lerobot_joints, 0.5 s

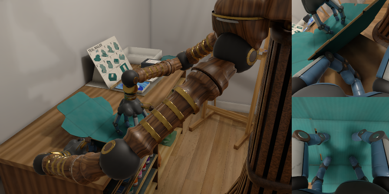R joints 39 53 -97 109 52 -95 27, 554 -49 21, 0 0 -100, 72 69 0, 90, tips 0 -54 179, 55 0 179, 0 55 179, -55 0 179. L joints 56 59 -106 67 139 -78 -11, 612 180 41, -26 -91 -32, -96 21 18, 195, tips 0 141 159, -26 0 110, 0 -99 179, 16 0 140. Torso joints 346. Base. Camera 41 1087 803, 32 -84 -43, -94 -35 0
{"right_j1.pos": 38.7, "right_j2.pos": 52.8, "right_j3.pos": -97.2, "right_j4.pos": 108.8, "right_j5.pos": 52.4, "right_j6.pos": -95.4, "right_j7.pos": 26.9, "right_grip.pos": 46, "right_thumb_x.pos": 0.0, "right_thumb_y.pos": -54.3, "right_thumb_z.pos": 178.8, "right_index_x.pos": 54.9, "right_index_y.pos": 0.2, "right_index_z.pos": 178.8, "right_middle_x.pos": -0.1, "right_middle_y.pos": 55.0, "right_middle_z.pos": 178.7, "right_ring_x.pos": -55.0, "right_ring_y.pos": 0.1, "right_ring_z.pos": 178.7, "left_j1.pos": 56.0, "left_j2.pos": 58.9, "left_j3.pos": -105.7, "left_j4.pos": 66.9, "left_j5.pos": 139.5, "left_j6.pos": -77.8, "left_j7.pos": -10.9, "left_grip.pos": 100, "left_thumb_x.pos": 0.0, "left_thumb_y.pos": 140.6, "left_thumb_z.pos": 159.2, "left_index_x.pos": -26.5, "left_index_y.pos": 0.0, "left_index_z.pos": 110.1, "left_middle_x.pos": -0.2, "left_middle_y.pos": -99.4, "left_middle_z.pos": 178.9, "left_ring_x.pos": 15.9, "left_ring_y.pos": 0.1, "left_ring_z.pos": 140.3, "t1.pos": 345.9, "forward.pos": 0.0, "left.pos": 0.0, "turn_left.pos": 0.0}

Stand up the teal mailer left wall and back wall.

{"right_j1.pos": 38.7, "right_j2.pos": 52.6, "right_j3.pos": -97.9, "right_j4.pos": 108.3, "right_j5.pos": 51.9, "right_j6.pos": -94.9, "right_j7.pos": 26.4, "right_grip.pos": 46, "right_thumb_x.pos": 0.0, "right_thumb_y.pos": -54.3, "right_thumb_z.pos": 178.8, "right_index_x.pos": 56.9, "right_index_y.pos": -3.8, "right_index_z.pos": 179.8, "right_middle_x.pos": -0.1, "right_middle_y.pos": 55.6, "right_middle_z.pos": 178.8, "right_ring_x.pos": -57.1, "right_ring_y.pos": 3.7, "right_ring_z.pos": 180.7, "left_j1.pos": 54.2, "left_j2.pos": 57.9, "left_j3.pos": -106.0, "left_j4.pos": 71.0, "left_j5.pos": 138.8, "left_j6.pos": -72.4, "left_j7.pos": -8.0, "left_grip.pos": 100, "left_thumb_x.pos": 0.0, "left_thumb_y.pos": 140.8, "left_thumb_z.pos": 159.3, "left_index_x.pos": -22.8, "left_index_y.pos": 0.0, "left_index_z.pos": 122.9, "left_middle_x.pos": -0.2, "left_middle_y.pos": -99.5, "left_middle_z.pos": 178.8, "left_ring_x.pos": 23.9, "left_ring_y.pos": 0.1, "left_ring_z.pos": 127.3, "t1.pos": 344.2, "forward.pos": 0.0, "left.pos": 0.0, "turn_left.pos": 0.0}
